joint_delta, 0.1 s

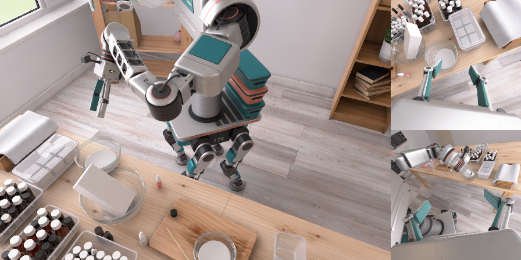R joints 55 41 -17 132 -106 100 -31, 408 -107 384, 8 85 -52, 98 -15 -9, 144. L joints 74 35 -74 120 148 165 3, 562 255 167, 46 39 -80, 24 -92 -31, 80. Torso joints 255. Camera 513 1156 862, -24 -68 -69, -94 35 -1

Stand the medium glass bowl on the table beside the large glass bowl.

done
